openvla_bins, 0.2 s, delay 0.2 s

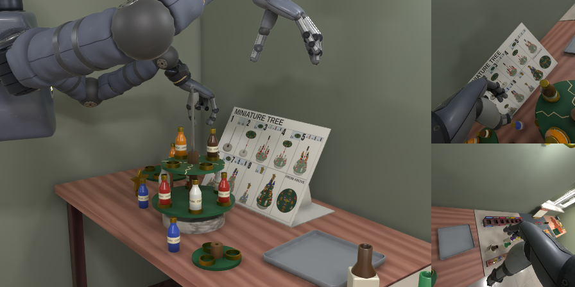R 137 -172 1084, 0 97 26, 100 3 -9, 96, tips 15 -12 123, 21 106 124, 4 106 125, -13 107 122, -28 104 102. L -42 -67 1650, -1 96 27, -92 10 -37, 32, tips 15 -23 125, 24 -71 125, 7 -70 125, -10 -41 66, -21 -39 59. Base. Camera 1409, 0 -97 -26

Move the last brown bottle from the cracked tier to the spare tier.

128 128 128 128 128 128 255 128 128 128 128 128 128 128 128 128 128 128 128 128 128 128 136 129 101 127 145 134 85 128 128 128 128 128 128 128 128 128 128 128 128 128 128 128 128 128 128
